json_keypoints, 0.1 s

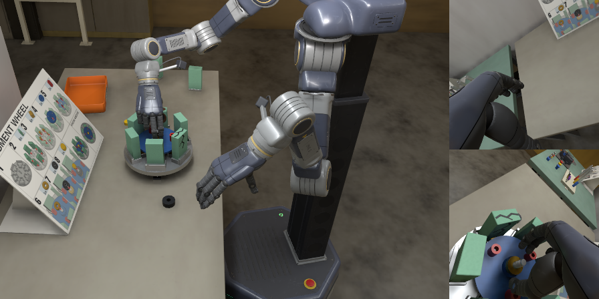R 456 -20 131, 0 0 -100, 6 100 0, 48, tips 15 15 124, 24 78 126, 7 78 125, -10 41 66, -21 39 59. L 341 420 274, 0 0 -100, -100 0 0, 96, tips 15 12 123, 21 -106 124, 4 -106 125, -13 -107 122, -28 -104 102. Base. Camera 527 1099 987, -19 -74 -64, -98 22 4
{"right": {"points": [456.3, -19.9, 251.0, 453.7, -54.2, 131.1, 458.1, 14.1, 130.9], "thumb": [14.7, 14.9, 124.3], "index": [23.9, 78.4, 125.5], "middle": [6.7, 78.3, 125.2], "ring": [-10.1, 40.5, 66.3], "little": [-21.2, 38.9, 59.2]}, "left": {"points": [340.5, 420.2, 394.1, 282.7, 420.0, 274.0, 398.7, 419.9, 274.2], "thumb": [15.0, 12.0, 123.1], "index": [21.1, -105.7, 124.2], "middle": [4.0, -106.2, 125.3], "ring": [-12.6, -106.9, 121.5], "little": [-28.2, -104.4, 102.2]}, "base": [0.0, 0.0, 0.000]}

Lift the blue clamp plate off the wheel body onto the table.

{"right": {"points": [455.8, -20.3, 227.2, 453.5, -54.5, 107.2, 458.0, 13.8, 107.2], "thumb": [14.6, 15.0, 124.3], "little": [-21.0, 39.0, 59.0]}, "left": {"points": [340.6, 420.3, 394.1, 282.7, 420.1, 274.0, 398.7, 420.0, 274.2]}}
